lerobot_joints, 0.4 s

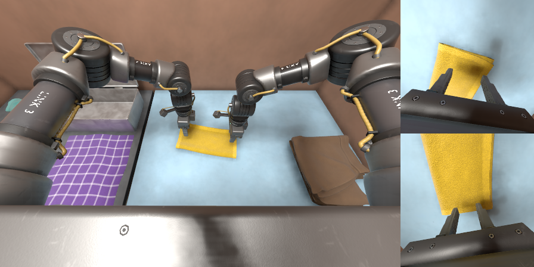R joints 96 17 -122 106 -60 -4 -91, 481 -147 924, 3 0 -100, 100 -4 3, 40. L joints 93 6 -117 88 -63 2 -100, 528 67 925, 3 -1 -100, 100 -4 4, 66. Torso joints 821. Base. Head 0 57. Camera 120 0 1504, 54 0 -84, 0 -100 0
{"right_j1.pos": 95.8, "right_j2.pos": 17.0, "right_j3.pos": -121.6, "right_j4.pos": 105.7, "right_j5.pos": -59.7, "right_j6.pos": -4.2, "right_j7.pos": -91.2, "right_grip.pos": 36, "left_j1.pos": 92.9, "left_j2.pos": 5.7, "left_j3.pos": -116.7, "left_j4.pos": 87.7, "left_j5.pos": -63.0, "left_j6.pos": 1.9, "left_j7.pos": -100.0, "left_grip.pos": 60, "t1.pos": 821.3, "forward.pos": 0.0, "left.pos": 0.0, "turn_left.pos": 0.0, "pan.pos": 0.1, "tilt.pos": 57.2}

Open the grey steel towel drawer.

{"right_j1.pos": 96.6, "right_j2.pos": 17.4, "right_j3.pos": -121.3, "right_j4.pos": 106.4, "right_j5.pos": -60.1, "right_j6.pos": -3.6, "right_j7.pos": -90.9, "right_grip.pos": 36, "left_j1.pos": 93.6, "left_j2.pos": 6.1, "left_j3.pos": -116.4, "left_j4.pos": 88.6, "left_j5.pos": -63.5, "left_j6.pos": 2.4, "left_j7.pos": -99.7, "left_grip.pos": 60, "t1.pos": 821.3, "forward.pos": -0.1, "left.pos": 0.0, "turn_left.pos": 0.0, "pan.pos": 0.1, "tilt.pos": 57.2}
